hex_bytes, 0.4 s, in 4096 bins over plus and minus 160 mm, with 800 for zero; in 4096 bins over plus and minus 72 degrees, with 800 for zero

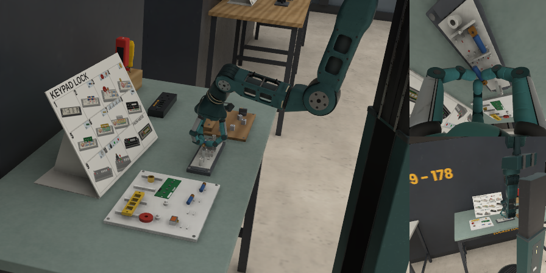R 56 705 1535, -14 98 -13, 31 -8 -95, 11, tips 0 -13 135, 14 8 136, -11 6 135. Base. Camera 744, 4 40 91, 100 -9 0

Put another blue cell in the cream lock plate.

800801809800800800FFF800800800800800800800800800800800800
